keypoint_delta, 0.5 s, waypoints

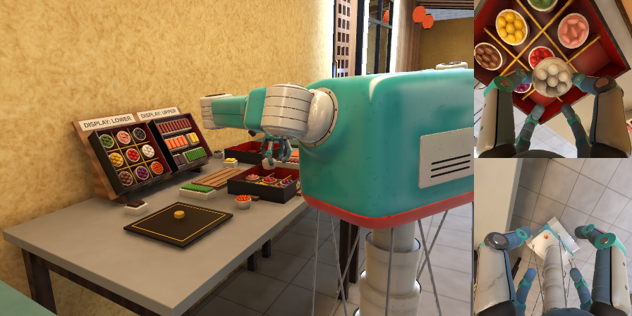R 453 294 1232, 1 100 0, 54 0 -84, 80, tips 0 -47 123, 47 0 123, 0 46 123, -46 0 123. L 128 309 1200, 1 100 -1, -86 1 50, 53, tips 0 39 123, 41 0 123, 0 -27 121, -26 0 121. Base. Camera 1188, -1 24 97, 100 4 0

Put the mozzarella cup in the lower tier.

R500500500503500496497500503t500500500i500500500m500499500r501500500 L535525531498500510506500495t500498500i497501499m500490502r491500502 B499500501
